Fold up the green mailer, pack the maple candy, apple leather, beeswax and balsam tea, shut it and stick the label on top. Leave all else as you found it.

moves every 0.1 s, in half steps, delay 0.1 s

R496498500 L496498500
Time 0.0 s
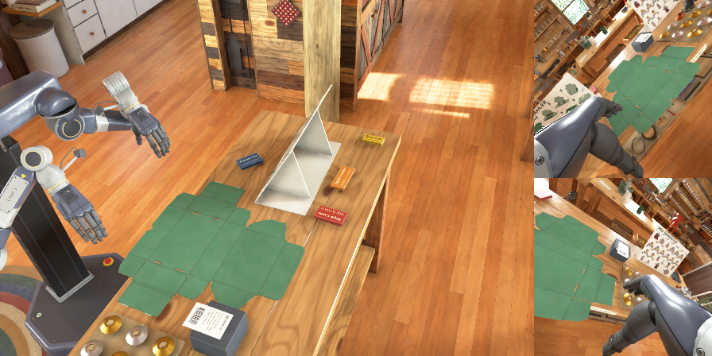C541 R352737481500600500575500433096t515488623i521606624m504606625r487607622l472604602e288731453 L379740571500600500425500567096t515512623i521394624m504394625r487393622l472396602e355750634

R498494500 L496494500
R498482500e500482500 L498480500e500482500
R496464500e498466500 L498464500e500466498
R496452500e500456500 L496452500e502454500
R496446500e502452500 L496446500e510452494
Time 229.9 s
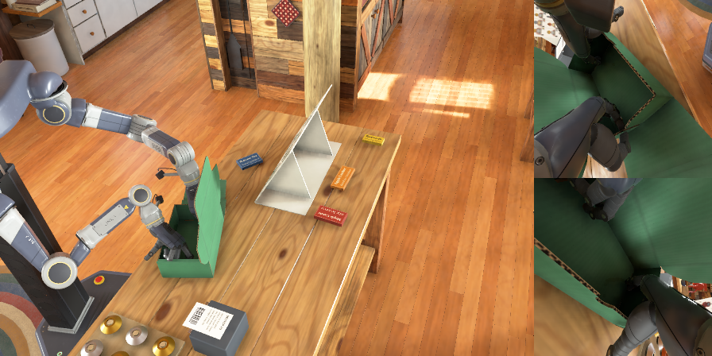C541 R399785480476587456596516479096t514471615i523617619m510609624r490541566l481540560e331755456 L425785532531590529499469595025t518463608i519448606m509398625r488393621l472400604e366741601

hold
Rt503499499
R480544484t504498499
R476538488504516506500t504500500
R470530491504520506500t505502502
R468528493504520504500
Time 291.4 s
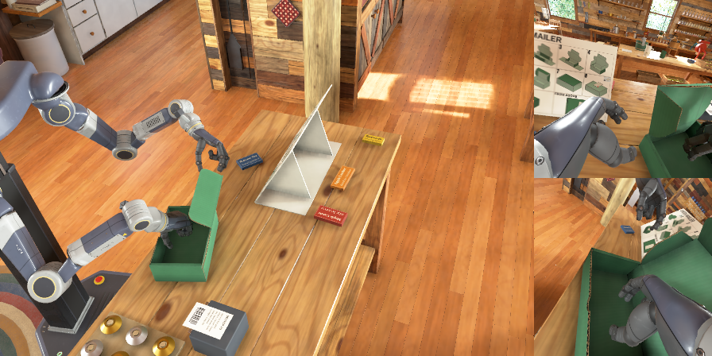C541 R405768495497600500563502578052t515513624i524580625m507581625r490540566l478539560e329751444 L426751552497574433401508514051t515486625i524420626m506420625r490460565l479461559e339762603

R445436433524542512500 L379504455549510473500
R452460423532546517500 L383508440551512475500
R470478417538546519500e448520489 L410512416547512475500
R490490416542546519500 L442518393542512477500
R502494416542544517500 L468526379538512479500
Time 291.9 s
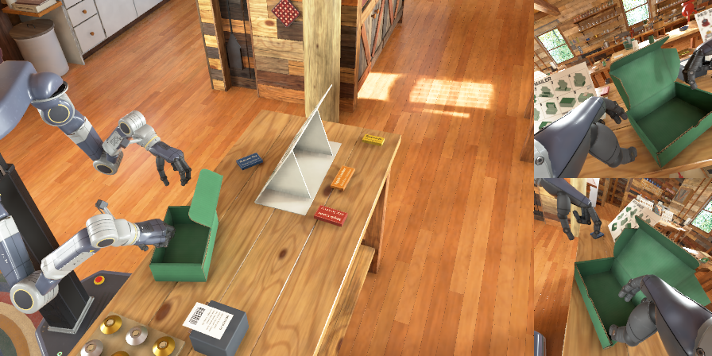C541 R395757475489594533590495544052t515513624i524580625m507581625r490540566l478539560e316756440 L400754534513595470407523530051t515487625i524420625m506420625r490460566l479461559e329768594

R506496418544542517500 L489528378532510479500e572480477
R512494418544540517500 L524536398524508485500e576472480
R522496420544540515500 L563548429514506492500e568470481
R553498435538536509500 L575570460512502510500
R589502456528528501500 L562596481513500528500
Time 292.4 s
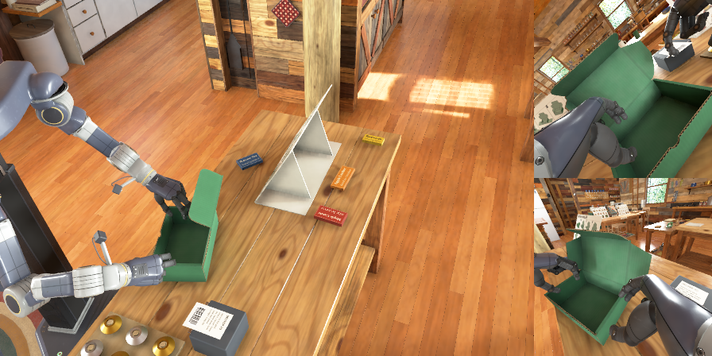C541 R403755455497571570600498506052t515513624i524580625m507581625r490540566l478539560e314757439 L410767510519598491411521542052t515487625i524420625m506420625r490460566l479461559e348761589

R613504472520522494500 L536600495513500534500
R620508480516518492500 L510588502511500530500
R614512490514514492500 L498564504508500518500
R608516498514512492500 L496542504
R594522506514508494500 L496528504
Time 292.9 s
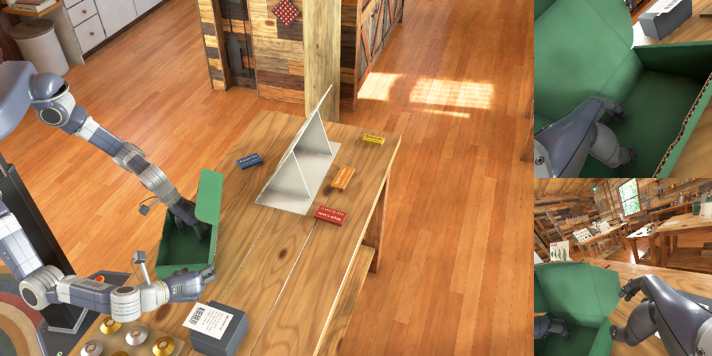C541 R434758450511557582599494490052t515513624i524580625m507581625r490540566l478539560e332746439 L414788510498600501410498543051t515487625i524420625m506420625r490460566l479461559e352759585

R574526514512504496500 L498522504
R550522515508502496500 L498526504i500499500
R524512510 Lm501499501
R508504504 L496526504i499498500m501498501
hold
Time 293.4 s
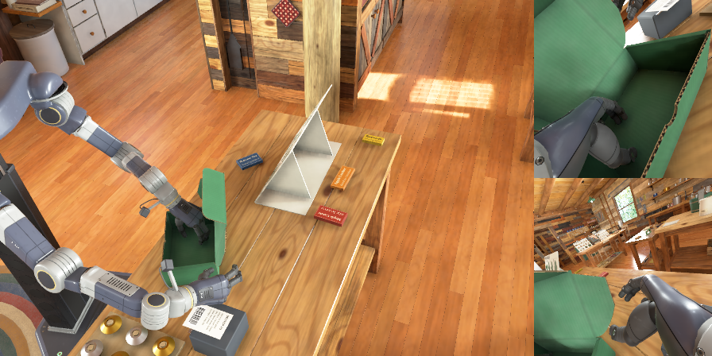C541 R446762452514550585599493488052t515513624i524580625m507581625r490540566l478539560e342736442 L414789509499600499410500543051t515488624i524421625m506421625r490460566l479461559e351759586

Lm501497501
Li499497501
Lt499499500
Lt499498500m501496502
R502498500
Lt500498500i500496500
hold
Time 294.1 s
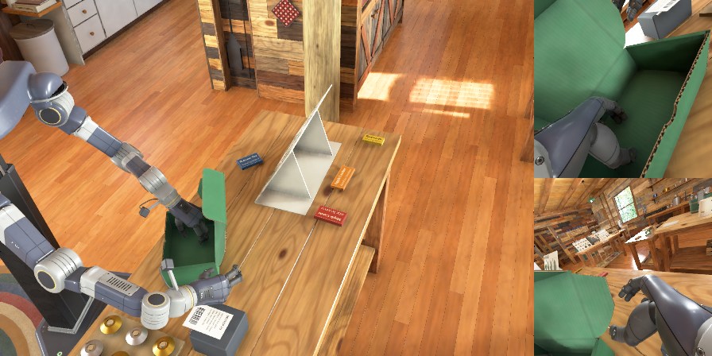C541 R446762452514551585599493488052t515513624i524580625m507581625r490540566l478539560e343736442 L414789509500600499410500543051t515487624i523421625m506421625r490460566l479461559e351760586

Lm501496501
R498500498
R493492472 Lm500495502
R483484446498500502500
R463478453490494504500 Li501497501
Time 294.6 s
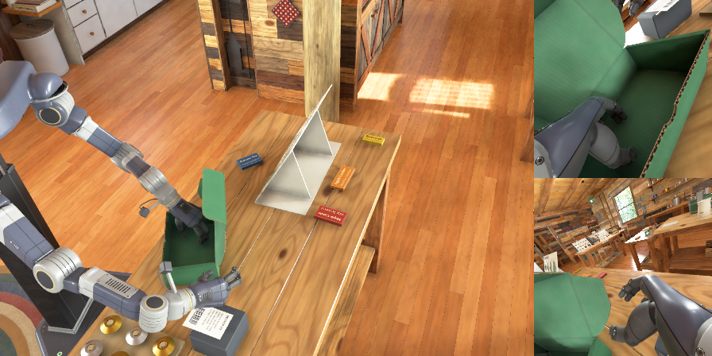C541 R444760446514551585599493488052t515513624i524580625m507581625r490540566l478539560e343733439 L414789509500600499410500543052t515487624i523420625m506420625r490460566l479461559e351759586

R442478483480488506500e457526471 Lt500498500
R432480501476486508500 Li501496501
R418478514472484509500 Lm500494502
R403478524466480513500
R395482540458478515500 Lt500497500m500494502
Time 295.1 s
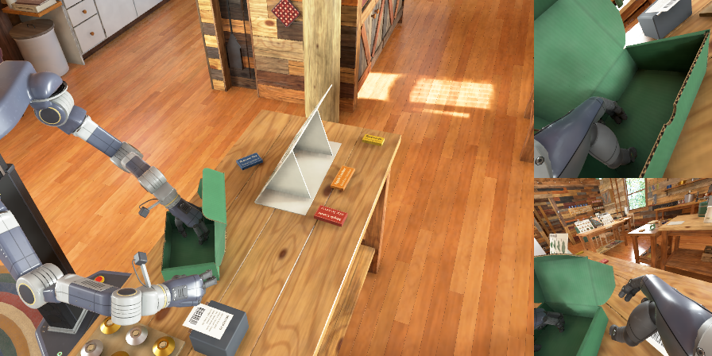C541 R423755445499572570600499502052t515513624i524580625m507581625r490540566l478539560e329743433 L414789509500600499410501543052t515487624i523420626m506420625r490460566l479461559e350759586

R397488556454478515500 Li501496500
R414500578452482515500e468520497 L498524504t500497501
R436518601448486517500 L498518504m500494502
R450540603452490515500 L498514504
R460562591462494511500 L498512504t500498500m500494502
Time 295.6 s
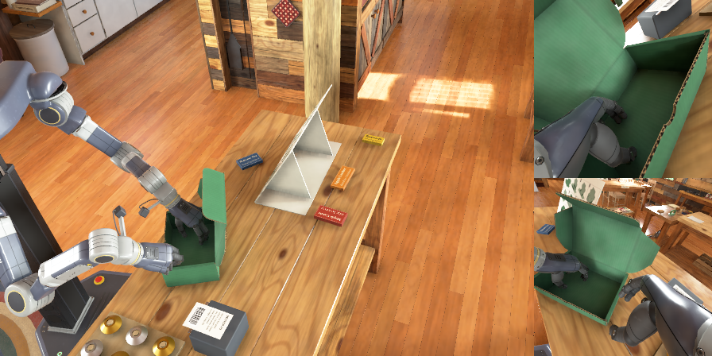C541 R400759465481594529598516512052t515513624i524580625m507581625r490540566l478539560e321749434 L414788509499600500410500543052t515486625i524418626m506420625r490460566l479461559e351759585

R473570563476496508500
R485566528 L498512504i500499500m500493502
R486548506498498500500
R474522499 Li500501500
R466506503500504500500e472514503 Lt500500499
